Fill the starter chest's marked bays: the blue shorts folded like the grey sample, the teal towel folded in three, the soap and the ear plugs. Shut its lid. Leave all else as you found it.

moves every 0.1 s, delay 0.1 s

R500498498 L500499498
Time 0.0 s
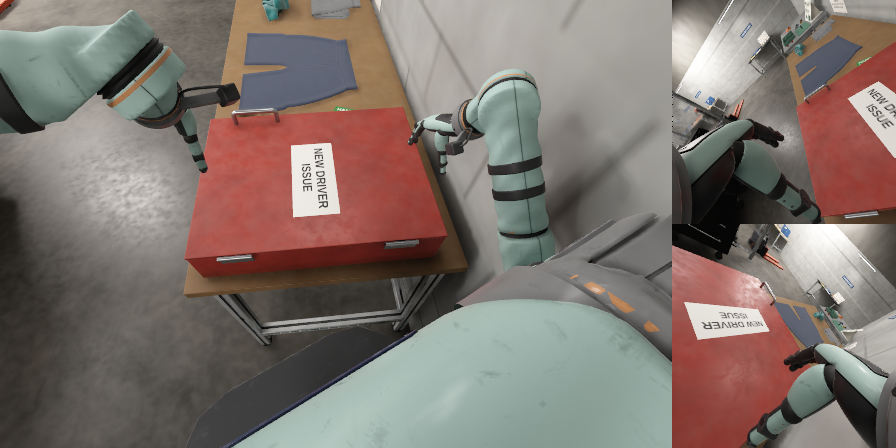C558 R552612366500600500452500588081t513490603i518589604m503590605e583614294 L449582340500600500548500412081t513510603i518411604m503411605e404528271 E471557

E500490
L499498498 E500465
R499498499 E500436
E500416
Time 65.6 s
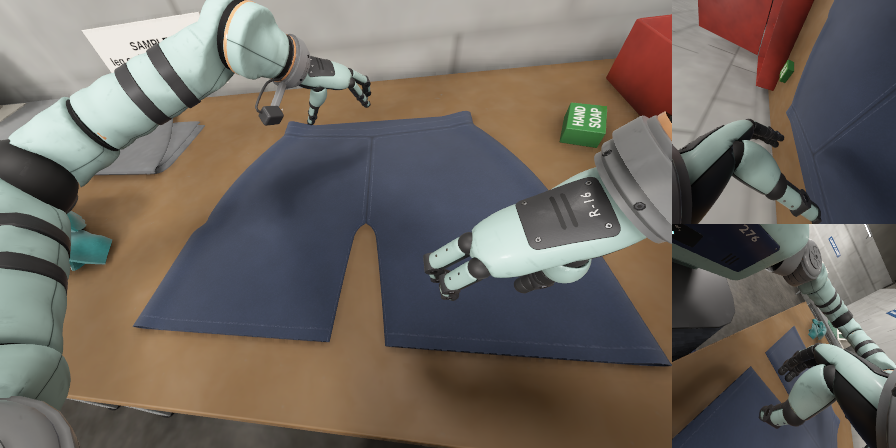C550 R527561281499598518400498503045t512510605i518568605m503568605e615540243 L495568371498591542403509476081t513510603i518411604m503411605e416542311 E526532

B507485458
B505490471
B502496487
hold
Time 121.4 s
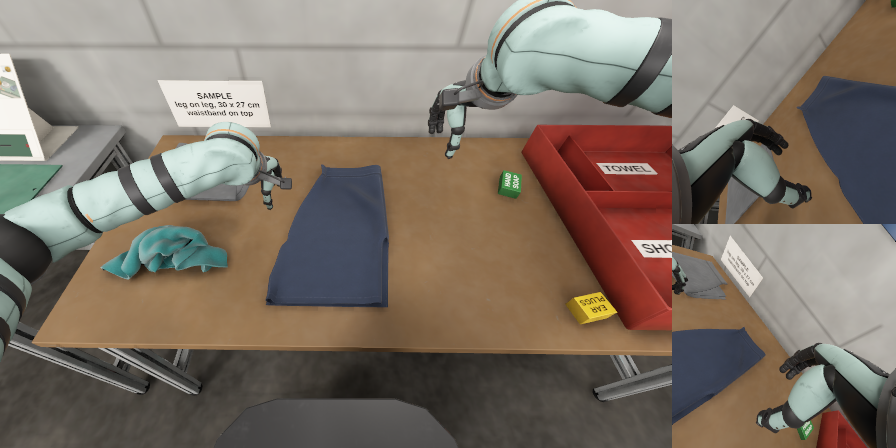C551 R548575357500600500486500599054t512506604i518572605m503573605e614532293 L471613364500600500492500400054t513494605i518427605m504427605e407572298 E500549

R499499499
R497504501 L501501500
R493510505 L503505502
R489518509 L505509505
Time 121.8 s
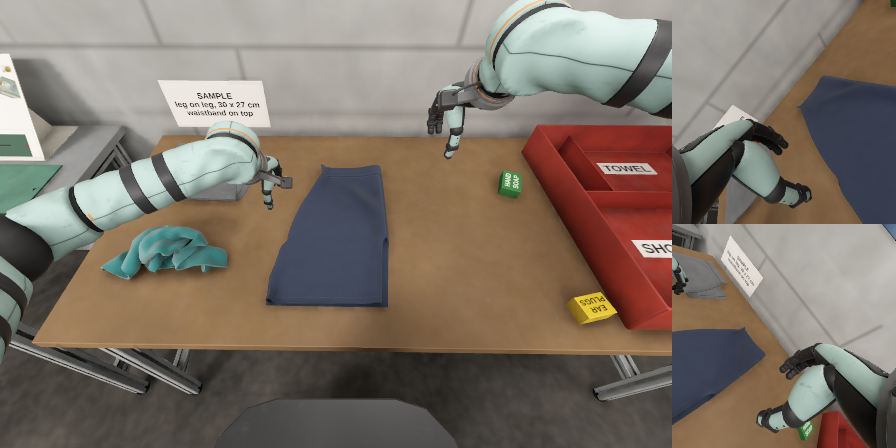C551 R547576358500600500486500599054t512506604i518572605m503573605e613533295 L471614364500600500492500400054t513494605i518427605m504427605e408573298 E500549

R486525511501501500500 L506513507
R485530512 L507515508
R484532513501501500500 L507516508
R484533512 L507517507
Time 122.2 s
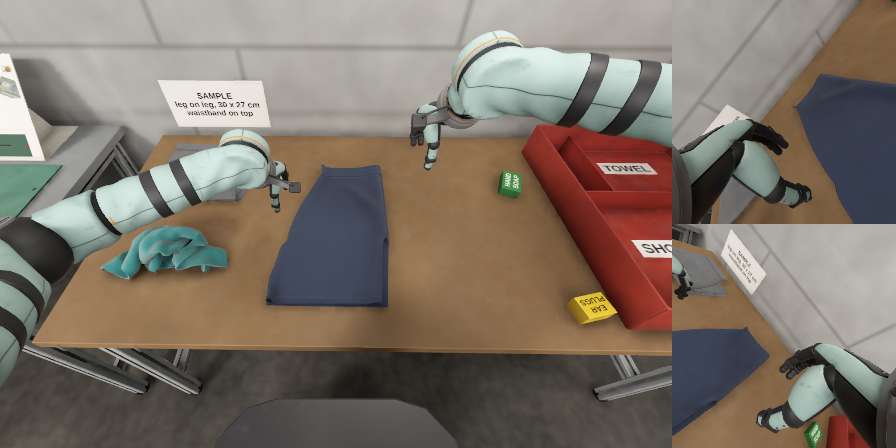C551 R541588364500600500487500599054t512506604i518572605m503573605e606541301 L474621368500600499492499400054t513494605i518427605m504427605e413577299 E500549

R485534511501501501500 L507518506
R486535510 L506518505
R488535510501501500500 L505517505
R489535509 L505518505
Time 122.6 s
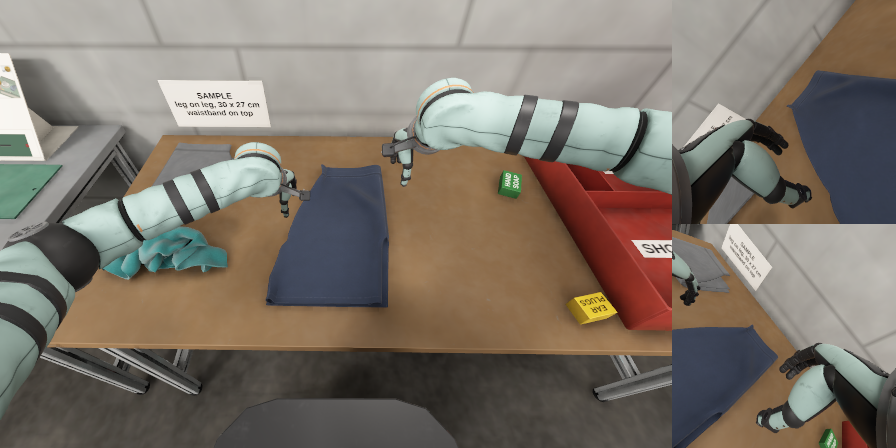C551 R535602369500600500488500599054t512506604i518572605m503573605e601549304 L477628371500600499492499400054t513494605i518427605m504427605e417580300 E500549

R490535507501501500500 L504518504
R492535506 L504518502
R493535505501501501500 L503518502
R495536503 L502518501
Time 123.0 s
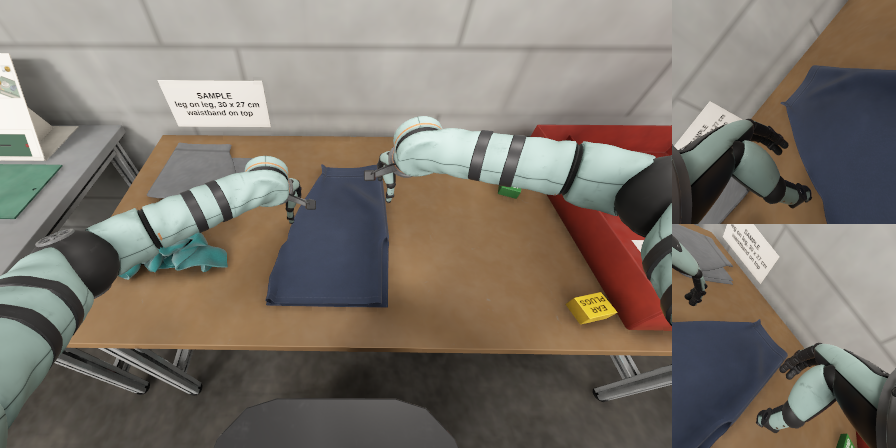C551 R531621373500600500489500599054t512506604i518572605m503573605e593562307 L479638373500600499492499400054t513494605i518427605m504427605e423584300 E500549

R497536501501501500500e486520501 L501518500
R499536500 L500519500
R500536500500501500500 L500519499
R500537499 L501519498
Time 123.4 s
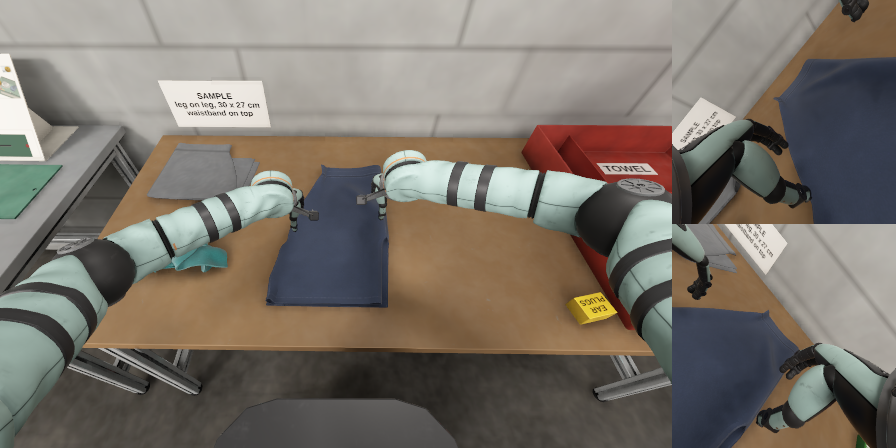C551 R529638374500600500490500600054t512506604i518572605m503573605e587571307 L480648374500600499492499400054t513494605i518427605m504427605e426588299 E500549

R500537498 L500519499
R500533498 L500517499
R499528499 L500514499
R500522499 L500511498
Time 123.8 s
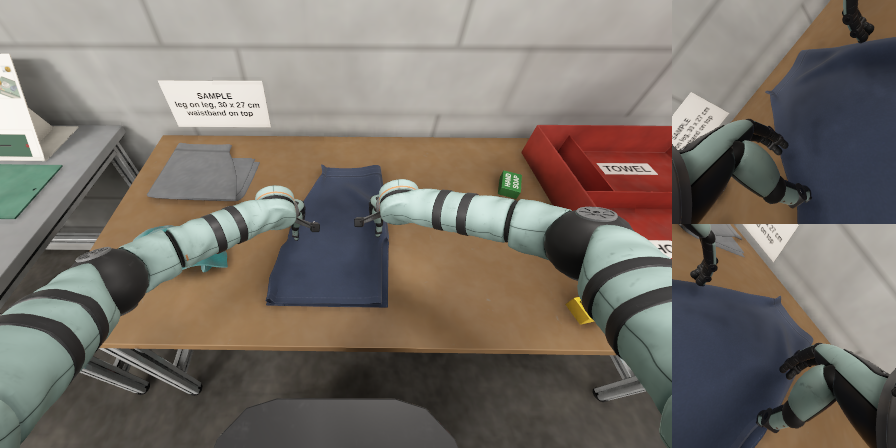C551 R529653374500600499491500600054t512506604i518572605m503573605e582580304 L480656374500600500492500400054t513494605i518427605m504427605e429591298 E500549

R500515498501500500500 L499507498
R500507498 L500503499
R500501499 L500500499
hold
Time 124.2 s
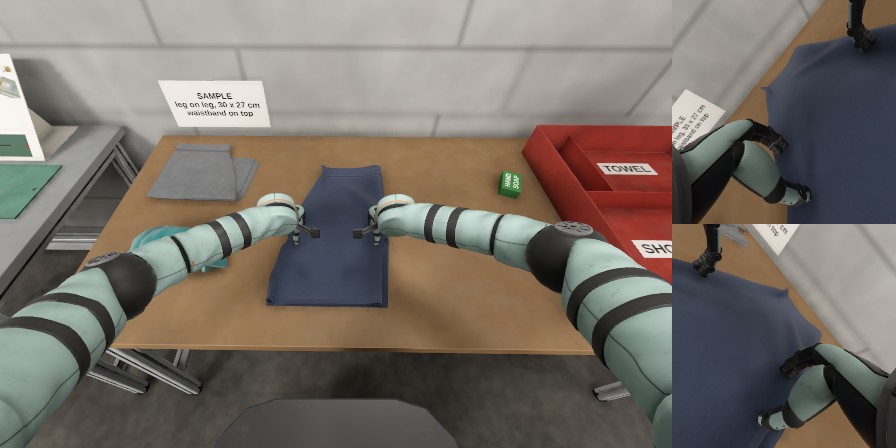C551 R529660374500600500491500600054t512506604i518572605m503573605e580583304 L480660374500600500492500400054t513494605i518427605m504427605e431592297 E500549

hold
R500499499 L500499499
R500500499 L500500499
R500502499 L500502499
R500503499 L500503499
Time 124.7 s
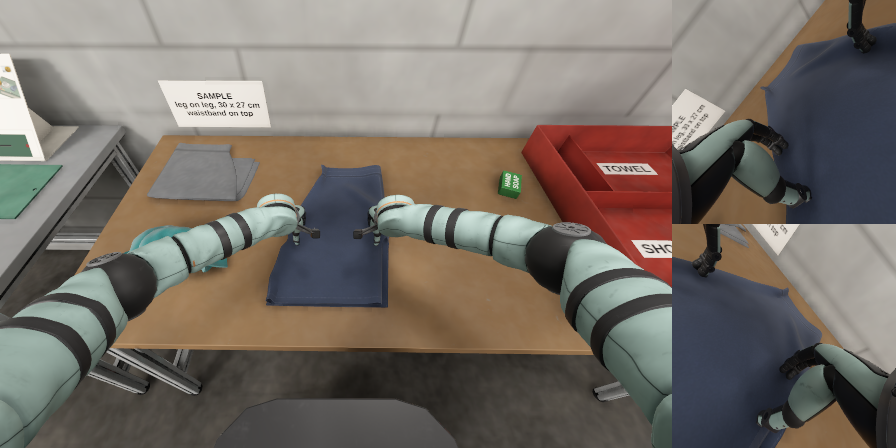C551 R529660374500600500491500600054t512506604i518572605m503573605e579583303 L480660374500600500492500400054t513494605i518427605m504427605e431592297 E500549

R500503498 L500503498
R500503498e496500501 L500503498
R500502499 L500502499
R500502499 L500502499
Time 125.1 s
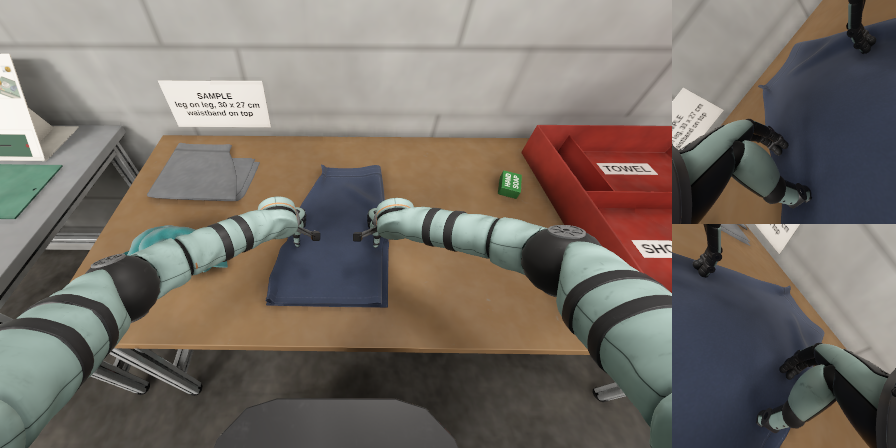C551 R529662374500600500491500600054t512506604i518572605m503573605e578584304 L480662374500600500492500400054t513494605i518427605m504427605e432593297 E500549

R500502499 L500502499
hold
R500502499i500501500 L500502499
Lt500501500
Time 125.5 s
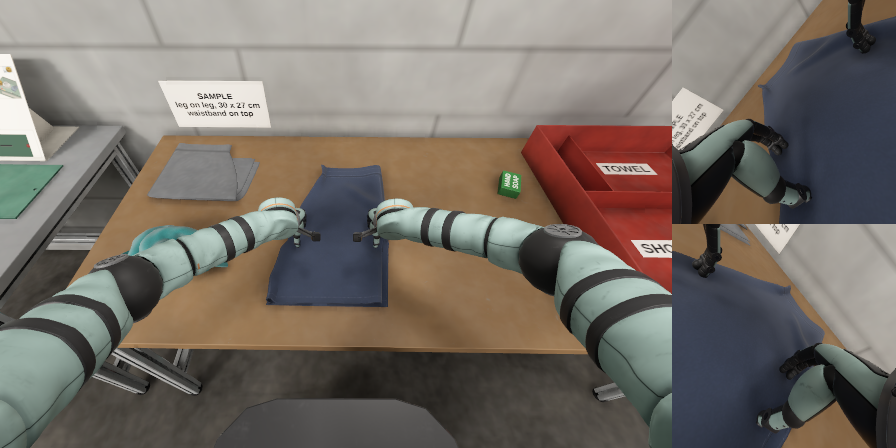C551 R529663375500600501491499600055t512505604i518573605m503573605e578584304 L480663375500600500492500400054t513494605i518427605m504427605e433593298 E500549

Lm499500500
hold
Rt501503500i500498500m500497500 Lt500498500i500503500m500503500
Rt500505500i500495500m500495500 Lt500495500i500505500m500505500
hold
Rt500506500i500495500m500495500 L500501499i500505500m500505500
Ri500495500m500495500 Lt500495500i500505500m500505500
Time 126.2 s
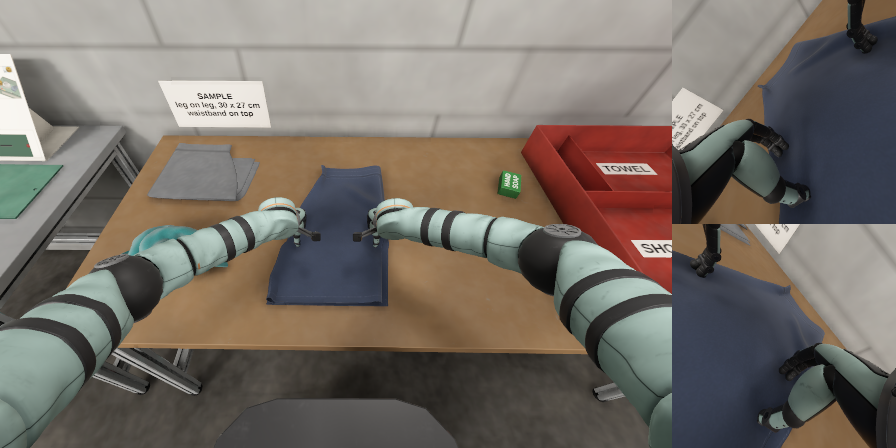C551 R529663375500600501491499600049t512508604i518569605m503569605e578584304 L480663375500600500492500400049t512492605i517430605m503431605e433593298 E500549

Rt500505500i500495500 Li500505500
Rt501505500i500495500m500495500 Lt500495500i500505500m500505500
Ri500495500 Li500505500m500505500
Rt501505500i500495500m500495500 Lt500495500i500505500
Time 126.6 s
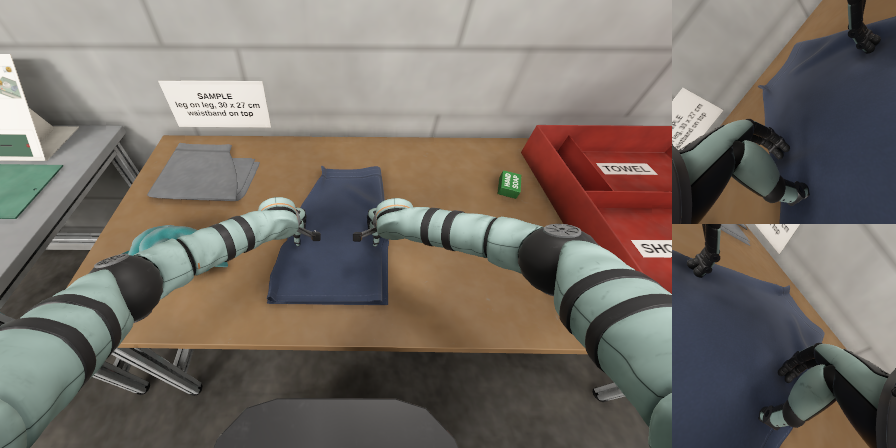C551 R529663375500600501491499600043t512510604i518565605m503565605e578584304 L480662375500600500492500400042t512490605i517434605m503436605e433593298 E500549

Rt500505500i500495500 Li500505500m500505500
Rt500505500i500495500m500496500 Lt500495500i500505500m500505500
Rt500505500i500494500m500496500 Lt500495500i500505500
Rt500505500i500494500m500496500 Lt500495500i500506500m500505500
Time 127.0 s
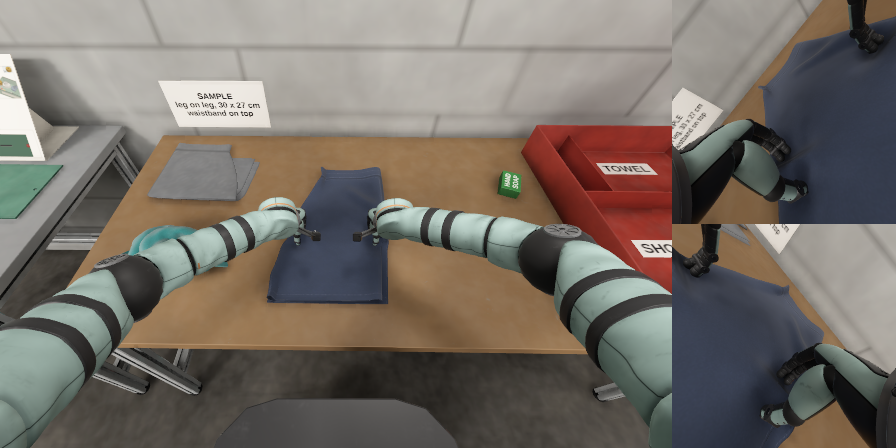C551 R529663375500600501491499600036t512512604i518561606m503561605e578584304 L480662375500600500491500400035t512487605i517439606m503440605e433593298 E500549

Rt500505500i500494500m500496500 Lt500495500i500506500m500505500
Rt500505500i500493499m500496500 Lt500494500i500506500m500505500
Rt500506500i500493499m500496500 Li500507500m500505500
Ri500493500m500495501 Lt500494500i500507500m500505500
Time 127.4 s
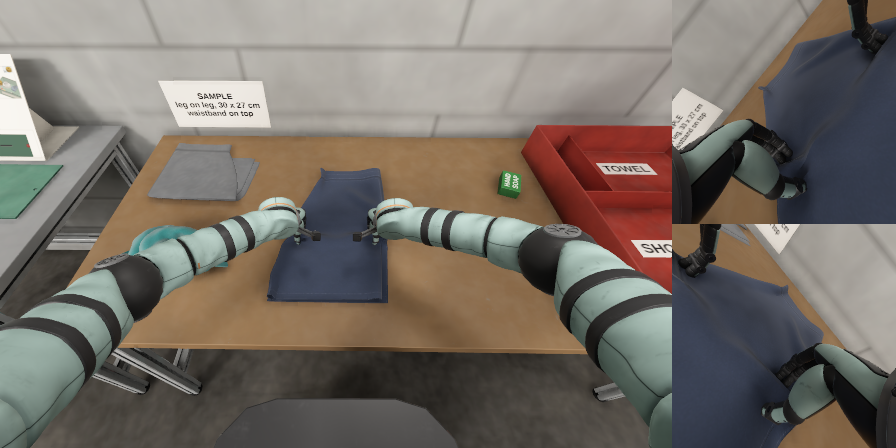C551 R529663375500600501491499600029t512515605i518556605m503556605e578584304 L480662375500600500491500400027t512484605i518444606m504445605e433593298 E500549

Rt501506500m500496500 Lt500493499i500507499m500505500
R501502499t501507500i500494500m500495500 Lt500493499i500508499m500505500
Ri500492500m500494500 Lt500493499i500508499m500505500
Rt500507499i500492499 Lm500505500
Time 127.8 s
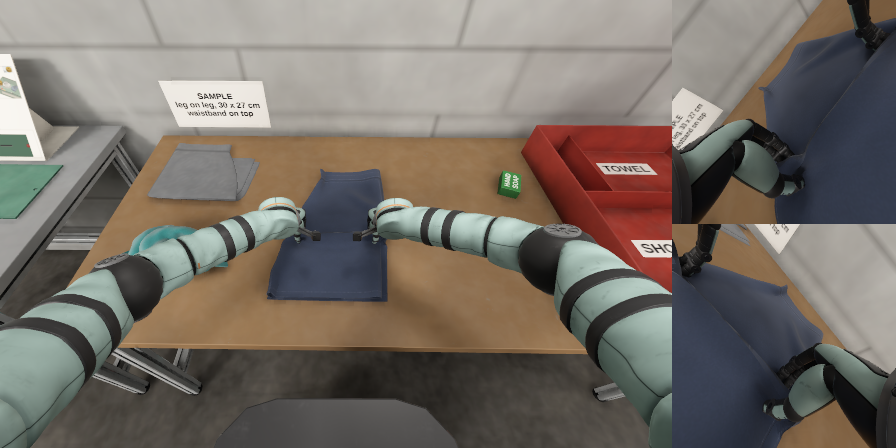C551 R529662375500600501491499600021t513518605i518552606m503552605e578584304 L480662375500600500492500400019t512481605i518449606m504450605e433593298 E500549

Rt500508500i499491499m500494500 Lt501494500i500507500m500506500
Rt500508499i499496498m500494499 Lt501499500i500502500m500506500
Rt500502499m500493499 Li500501499m500506499
Ri500498499m500493499 Li500500499
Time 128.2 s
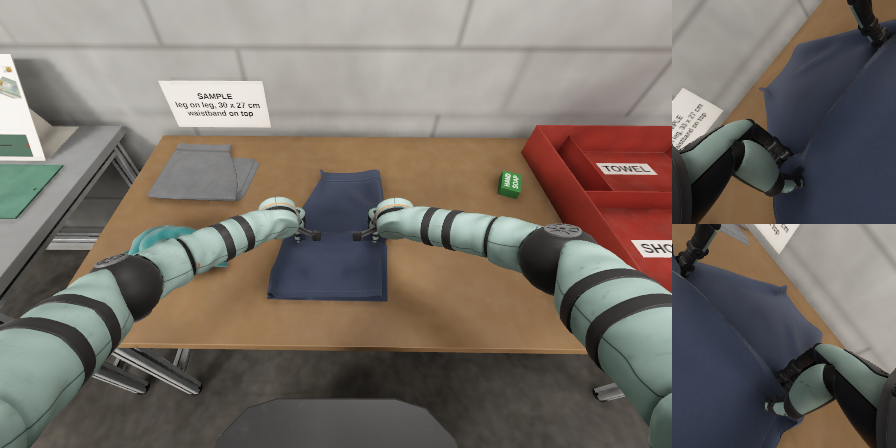C551 R529662375500600501491499600014t512520605i518547606m503547606e578584304 L480662375500600500491500400013t512481605i518455606m504455606e433593298 E500549

Rt501513497i500492498m501497498 Lt502481495i499514494m500506496
Rt503529491i499483493m501493495 L499502498t504466487i498523489m501510494
Rt505541481i498475486m501489492 Lt506457478i497527483m501513492
Rt505541478i498474484m501487492
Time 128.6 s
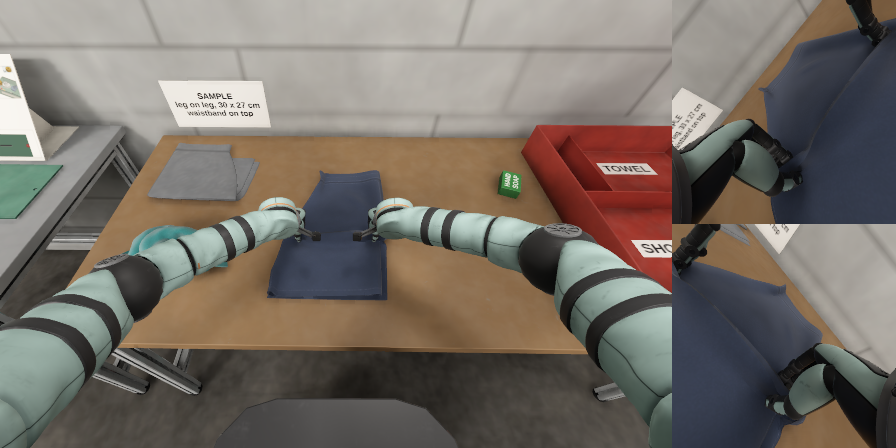C551 R529662375499600501491499600006t513526604i516544605m503544604e578584304 L480663374500600500491500400004t512476604i518460605m505459604e433593298 E500549

Rm501488494 Li497525484
Lt506461479m500513493
Rt505538478i498473484m503488494 Li496527483m501513493
Rt505539478i497472484 Lt506460478m501514492
Rm503488494 Li496527482
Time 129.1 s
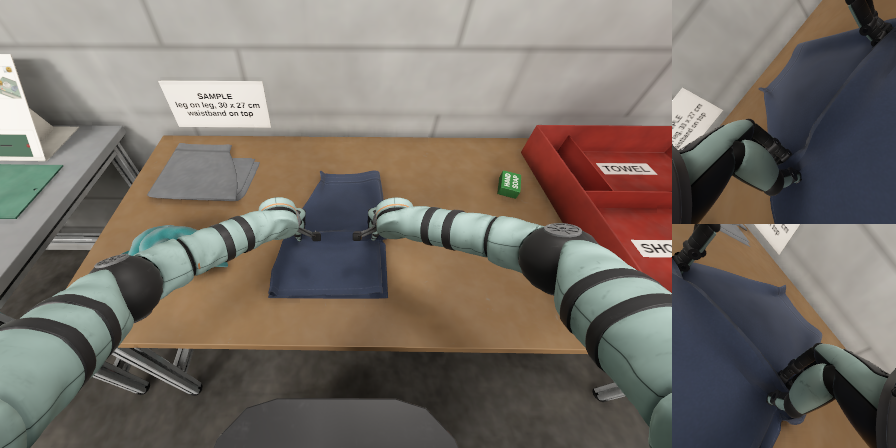C551 R529662375499600501491499600004t513527604i517544605m501543604e578584305 L480663375500600500491500400003t512475604i518460605m504459605e433593298 E500549

Ri497471484 Li495527482m501514492
Rt505540477i497472483m503487493
R501504498t505541477i496472483
Ri496472483m501486493 Lt506459478m501515492
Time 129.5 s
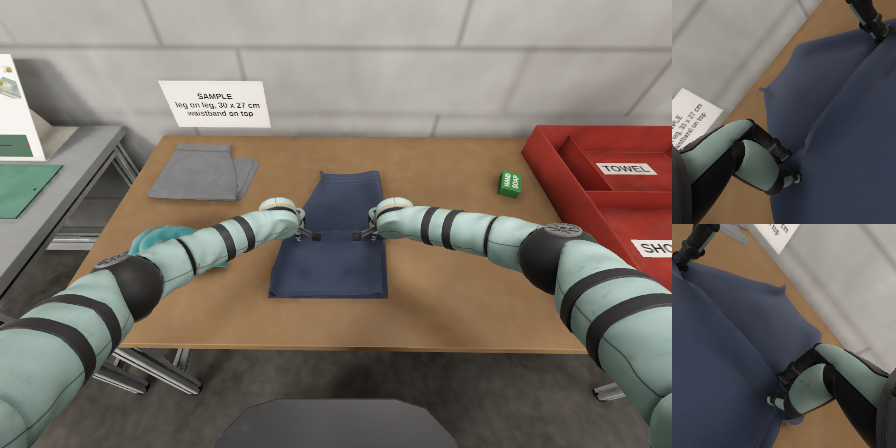C551 R529662375500600501491499600004t514526604i518542606m503542605e578584304 L480662375500600500491500400003t513475604i518460605m504459605e433593298 E500549

Rm502486492
Rt505542476i496472482
Lt506459477
Lm501515491
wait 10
R501501498 L499499499
R501498498 L499495499
R501493498 L498491499t506458477e495494503
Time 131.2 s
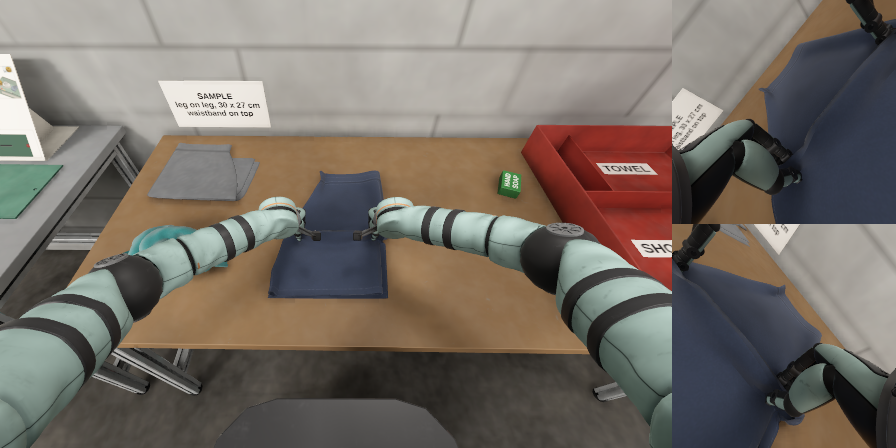C551 R529661374500600500491500600004t514526605i518542606m503542605e579583304 L480662374500600500491500400003t513475604i518460605m504459605e432593297 E500549

R501488498 L498487499
R500484498 L500484498
R500482498 L500482498
R501482499 L500482499
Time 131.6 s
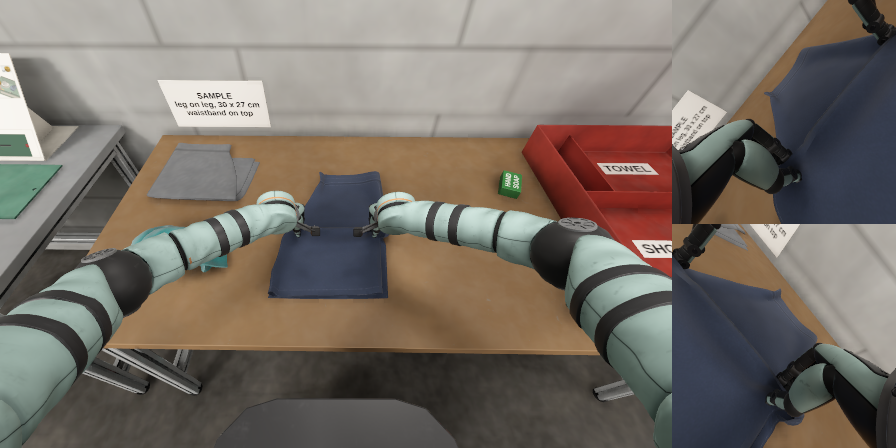C551 R529656374500600501491499600003t514526605i518542606m503542605e582580304 L480656374500600500492500400002t513474604i518459605m503459606e429590298 E500549

R500483499 L500483499
R500485499 L499485499m502516490
R500487499 L499487499
R500490499 L500490499
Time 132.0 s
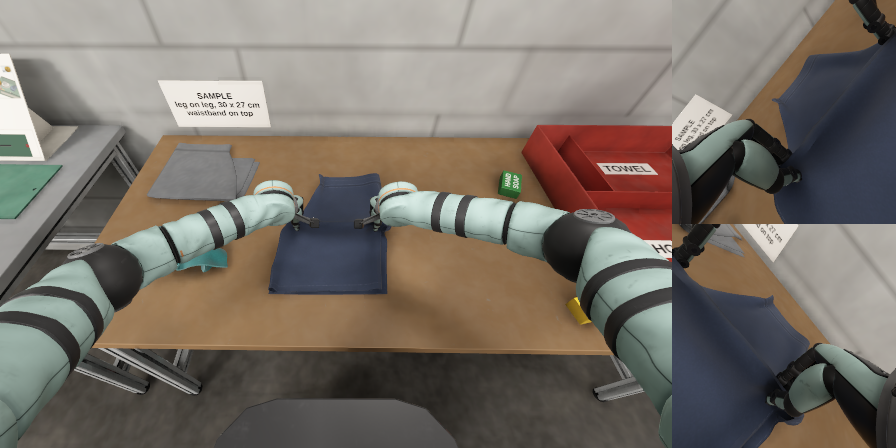C551 R529650374500600501491499600003t514526605i518542606m503542605e584577305 L480650374500600500492500400002t513474604i518459605m503459606e426588299 E500549

R501492498 L500492498
hold
hold
hold
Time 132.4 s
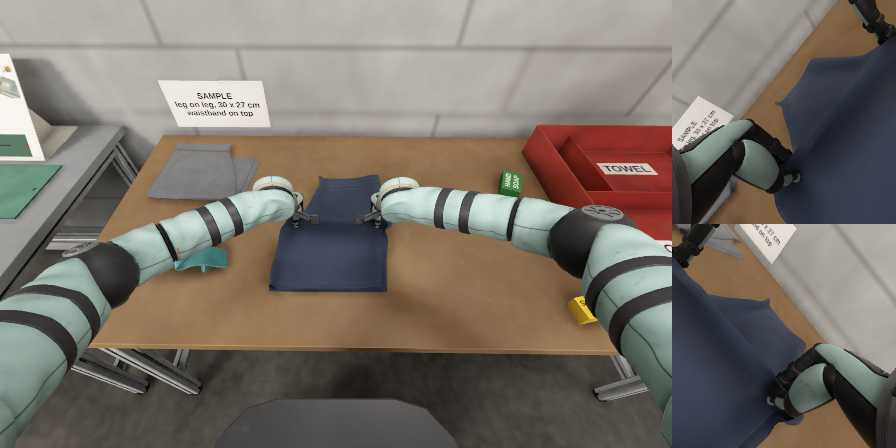C551 R529648374500600500491500600003t514526605i518542606m503542605e585576305 L480648374500600500492500400002t513474604i518459605m503459606e426588299 E500549

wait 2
R500498499
L500498499
R500495499 L500495499
R500489498 L500489499
R500481498e504488503 L499481498
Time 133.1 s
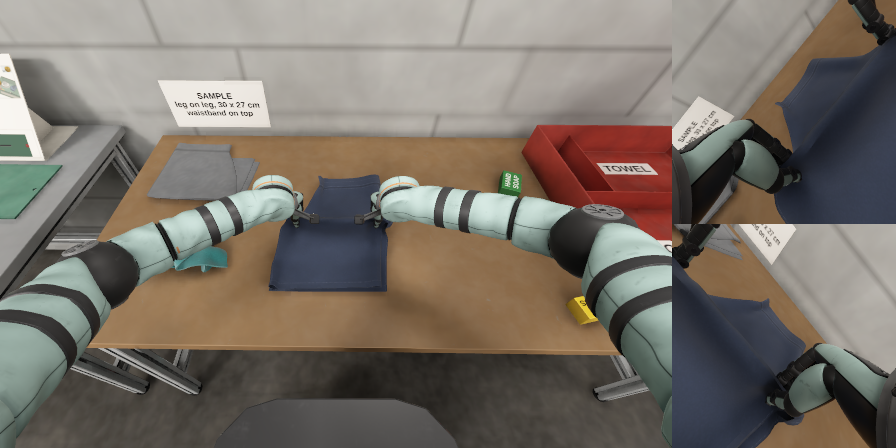C551 R529646374500600500491500600003t514526605i518542606m503542605e586576305 L480646374500600500492500400002t513474604i518459605m503459606e425587299 E500549

R500473498e506483504 L500473498
R500467498e507482504 L500467498
R501464497e508481503 L499464497
R501462497e508479503 L500462497
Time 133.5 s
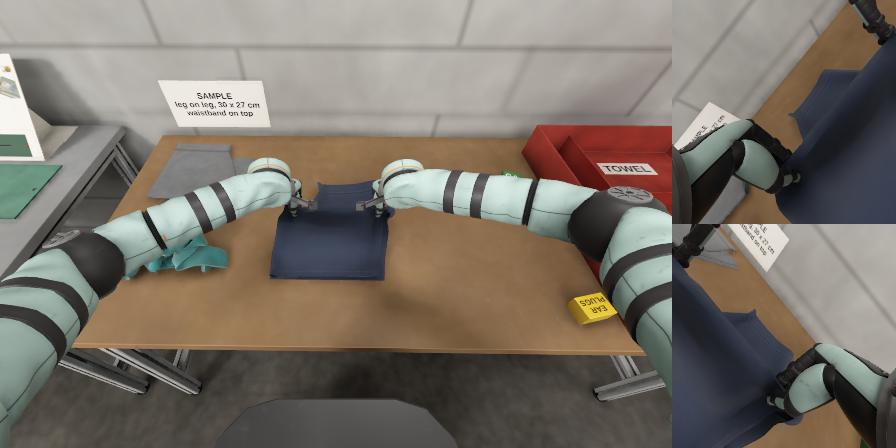C551 R529633373500600501491499600003t514526605i518542605m503542605e590568307 L480633373500600500492500400002t513474604i518459605m503459606e421582300 E500549

R500460498 L500461498
R500461498 L500461498
R500461498 L500461498e496480507
R501461498 L500461498
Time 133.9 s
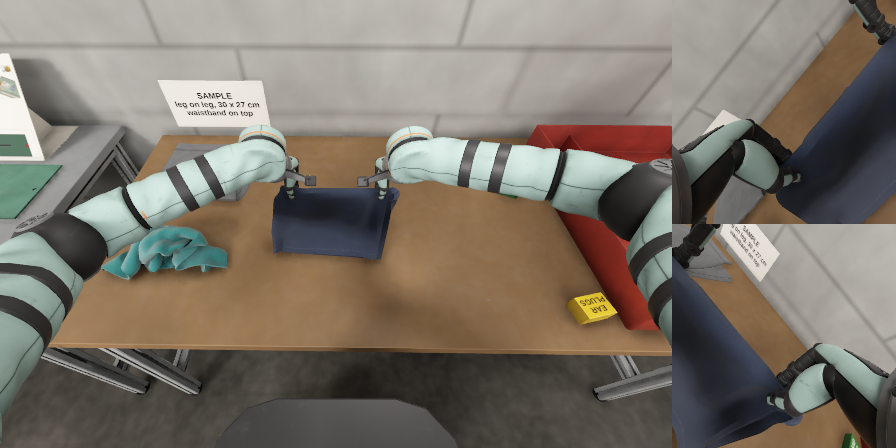C551 R529619373500600501491499600003t514526605i518542605m503542605e592560307 L480619373500600500492500400002t513474604i518459605m503459606e419577302 E500549

R501461498 L499461497
R500461497 L499461497
R500461497 L500461497
R500461498 L500461498
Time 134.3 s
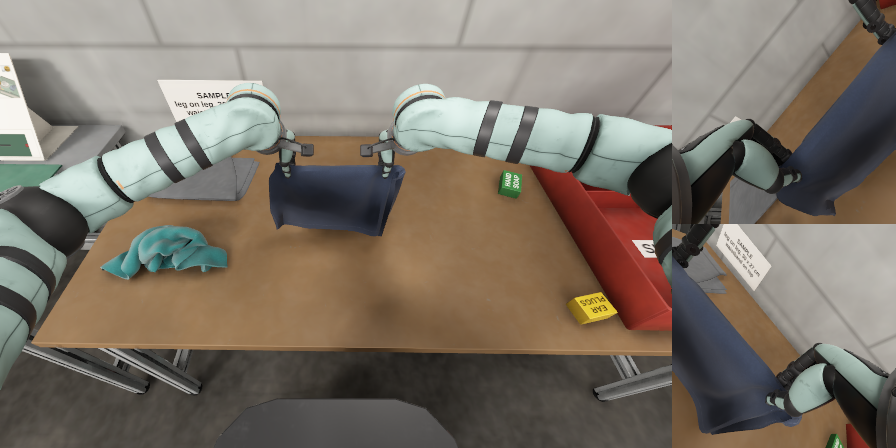C551 R529600372500600501491499600003t514526605i518542605m503542605e595549307 L480600372500600500492500400002t513474604i518459605m503459606e417566305 E500549

R501461498 L499461498
R500461498 L499461498
R500460498 L500461497
R501460497 L500461497
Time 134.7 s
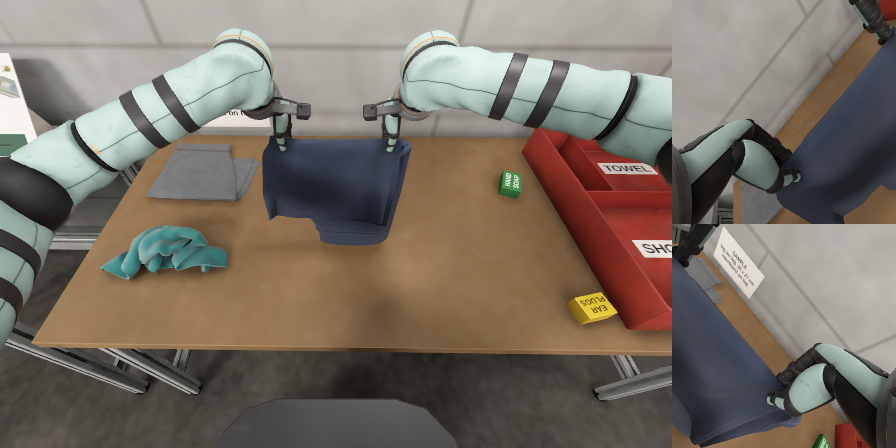C551 R529583372500600501491499600003t514526605i518542605m503542605e595540307 L480583372500600500492500400002t513474604i518459605m503459606e417557307 E500549

R500461497 L499461498
R500463498 L499463498
R500467498 L500467497
R501473498 L500473498
